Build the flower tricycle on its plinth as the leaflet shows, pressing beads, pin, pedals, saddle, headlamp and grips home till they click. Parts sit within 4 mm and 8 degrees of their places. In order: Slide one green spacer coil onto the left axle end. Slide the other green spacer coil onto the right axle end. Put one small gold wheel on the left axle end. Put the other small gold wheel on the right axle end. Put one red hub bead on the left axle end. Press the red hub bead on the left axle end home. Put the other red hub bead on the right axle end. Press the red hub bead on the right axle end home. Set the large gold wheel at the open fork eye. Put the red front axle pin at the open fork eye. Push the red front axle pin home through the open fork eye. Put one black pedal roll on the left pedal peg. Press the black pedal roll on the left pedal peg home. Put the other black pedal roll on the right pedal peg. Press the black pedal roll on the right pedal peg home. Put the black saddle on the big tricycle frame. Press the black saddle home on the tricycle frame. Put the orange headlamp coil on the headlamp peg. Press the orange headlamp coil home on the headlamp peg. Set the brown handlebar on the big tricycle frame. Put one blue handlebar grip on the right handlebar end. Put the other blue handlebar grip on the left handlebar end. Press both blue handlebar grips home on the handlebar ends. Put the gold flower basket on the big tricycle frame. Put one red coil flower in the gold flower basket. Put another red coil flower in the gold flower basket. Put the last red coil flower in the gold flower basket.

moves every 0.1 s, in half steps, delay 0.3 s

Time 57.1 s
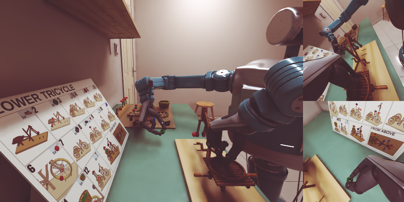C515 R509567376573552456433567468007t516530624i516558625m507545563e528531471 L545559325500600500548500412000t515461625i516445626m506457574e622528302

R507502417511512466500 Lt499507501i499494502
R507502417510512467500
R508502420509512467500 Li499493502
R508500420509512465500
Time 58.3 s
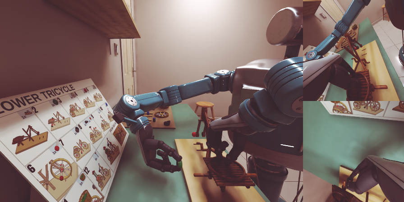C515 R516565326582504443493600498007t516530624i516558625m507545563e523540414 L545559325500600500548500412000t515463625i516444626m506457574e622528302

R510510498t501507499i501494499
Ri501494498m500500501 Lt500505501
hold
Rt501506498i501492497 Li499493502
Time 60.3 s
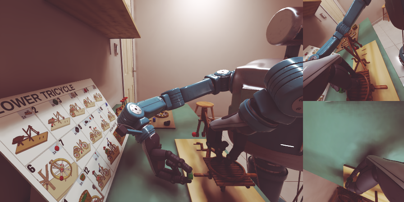C515 R521568321581500441500600500008t517529624i516558625m507545564e525542409 L545559325499600500548501412000t515463625i516444626m506456574e622528302

R499504502e495496506 Lt500500501
R500506504 Lt500499500
R503506503
R505504502 Lt500500501
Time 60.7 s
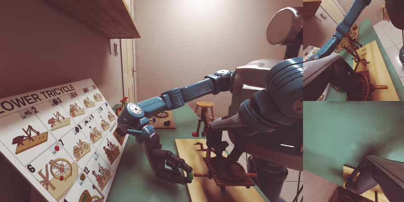C515 R521568321581500441500600500008t517529624i516558625m507545564e525542409 L545560325499600500548501413000t515465624i516443625m506456574e622528302

R506502501 Lt500499501
R506502501
R504502500
R503502499 Li499495502
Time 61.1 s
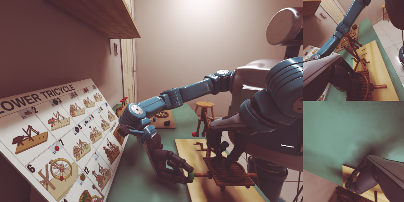C515 R522569322581500441500600500008t517529624i516558625m507545564e524543411 L545559324500600500548500413000t515464625i516442625m506456574e622528302

hold
Lt500500499i499496501
hold
hold
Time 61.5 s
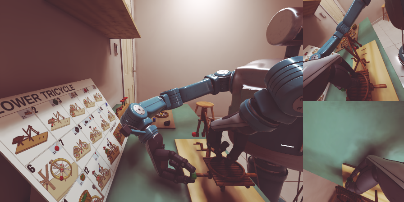C515 R523569322581500441500600500008t517529624i516558625m507545564e524543412 L545559325500600500548500413000t515463625i516442626m506456574e622528302

R504502500 Lt500498499
R509502500
R516502499
R521502498 Lt501498500
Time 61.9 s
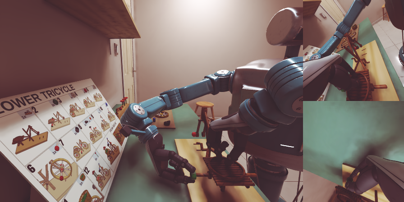C515 R523569322581500441500600500008t517529624i516558625m507545564e524543412 L545559325500600500548500413000t515464624i516443626m506456574e622528302

R524502500 Li499495502
R522500501
R515500500 Lt500499500
R507502499 Li499494501
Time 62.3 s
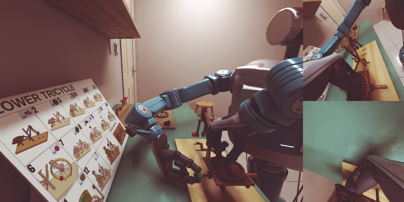C515 R528569322581500441500600500008t517529624i516558625m507545564e523544415 L545560325499600501548501412000t515463624i516444625m506456574e622529302

Lt500501500
Lt500501500
Rt500507498i501493498m500499501
hold
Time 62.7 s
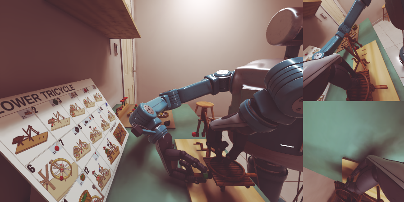C515 R530569322581500441500600500008t517529624i516558625m507545564e523545417 L545559325499600501548501412000t515462624i516444626m506456574e622529302

hold
Rt500503499i501496499
Rt500499500i500499500m500501499 Lt500502501
Ri500501500 Lt499502501i499493502
Rt500498500i499502499
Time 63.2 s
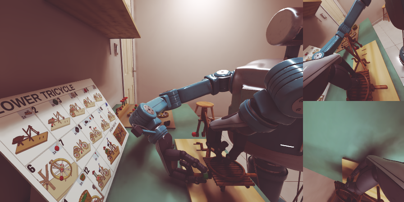C515 R530569322581500441500600500007t517529624i516558626m507544565e523545416 L545560325499600501548501412000t515462624i516444625m506456574e622529302

hold
Rt501497500i500503500
Rt500492500i500511500m500498503 Lt499503501i499493501
Rt499495500m500500504
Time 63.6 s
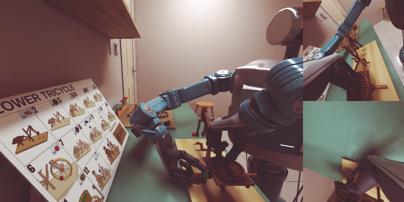C515 R530569322581500441500600500010t517527624i516560626m507545564e523545416 L545559325499600501548501413000t515462624i516444626m506456574e622529302

Rt498498500m500500505
Rm499500506 Lt499504501
R496504500i499504500m499500505
R490504502500500500500i499504501m500499504 Lt499505501
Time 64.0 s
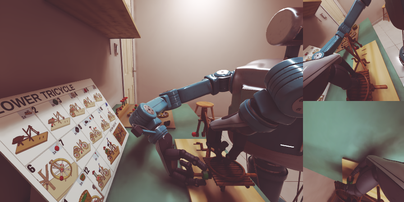C515 R530569322581500441500600500019t517521624i516567625m507544566e523545416 L545560325499600500548501413000t515461624i516443625m506456574e622529302

R479504508i499504501m500500502
R466504517501500503500i500504501m500500502 Li499495502
R460500530504504506500i500501500 Lt499506501
R462494544508508512500i500499500
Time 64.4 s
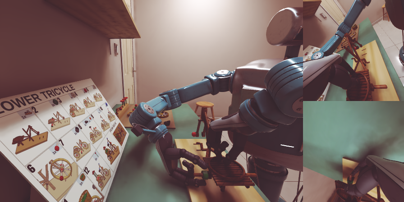C515 R530568322581500441500600500020t515522624i515570625m506544572e523545416 L545560325499600500549501413000t515461624i516443625m506456574e622528302

R467492562512512517500
R473490578514516522500
R475490590517520525500e489464605
R474490596521520527500i500499499
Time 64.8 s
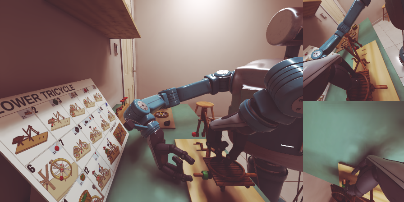C515 R523568328579506439495600503021t515522624i515573626m506544574e522543421 L545559325499600501548501412000t515463624i516444626m506456574e622528302

R473492598521520527500 Lt500503501i499493501
R471496601521518525500i500499500
R469496602521518525500
R468496604521518525500
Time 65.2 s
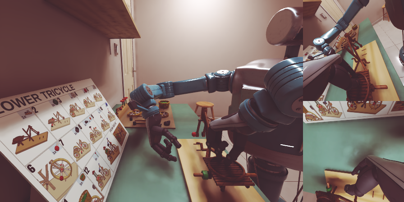C515 R517567346567527430479596517021t515522624i515572626m506544574e519536442 L545559325499600501548501412000t515464624i516444626m506456574e622528302

R468496604520518523500 Lt500503501
R467496606521518521500
R470496605521518521500
R470498605521516521500
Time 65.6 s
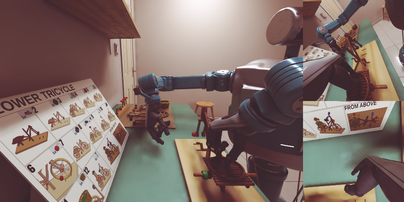C515 R509566370547551428464586537021t515522624i515572626m506544574e524529464 L545559325499600500548501412000t515463624i516443625m506456574e622528302

R472498606521516521500
R472496606520516518500
R473496607519516517500 Li499495501
R473496607519516517500
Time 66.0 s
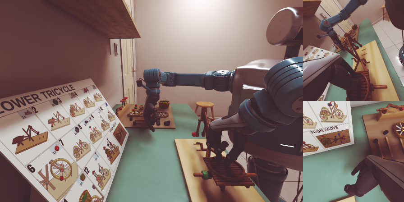C515 R503566390530566431458574552021t515522624i515572626m506544574e530526475 L545559325499600500548500412000t515463624i516443625m506456574e622528302

R475496607520516518500e548486548
R475496607519516517500e550492545
R478496606519516517500e552490541
R480496607519516515500 Li499496502
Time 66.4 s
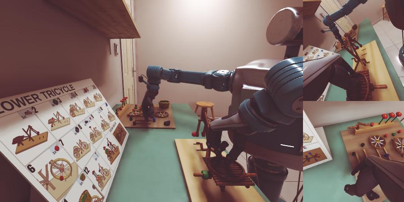C515 R496565416510579439456558568021t515522624i515572626m506544574e543521490 L545559325499600500548500412000t515463624i516443625m506456574e622528302

R480496607519514515500
R478494606519514517500 Lt501503500
R478496606520514518500 Li499495501
R478498606521514516500 Lt501502500
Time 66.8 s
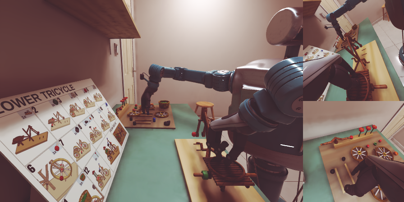C515 R492564437496586449458545579021t515522624i515572626m506544574e551519497 L545559325500600500548500412000t515463625i516443626m506456574e622528302

R478500606521514516500e542492519 Li499494501
R476500606521514516500e535494514 Lt500500501i499494501
R475504603520514518500e534496513 Lt500499500
R473508602520514518500
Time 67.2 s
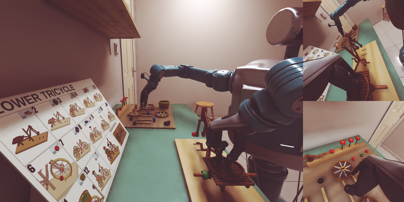C515 R487564460481591462462528588021t515522624i515572626m506544574e562515503 L545559325499600501548501412000t515465624i516444626m506456574e622528302

R476512592519512515500
R479520574517508512500
R484524550512506508500 Lt500499500i499495501
R490524526506504505500
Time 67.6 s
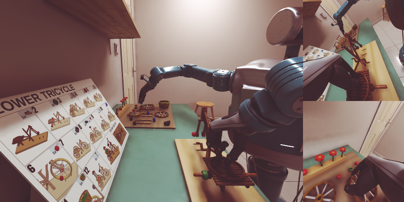C515 R481564486465592480469509595021t515522624i515572626m506544574e570514506 L545559325499600500548501412000t515464624i516443626m506456574e622528302

R495516511
R498508504 Lt500499500
Lt500499500
Li499496501
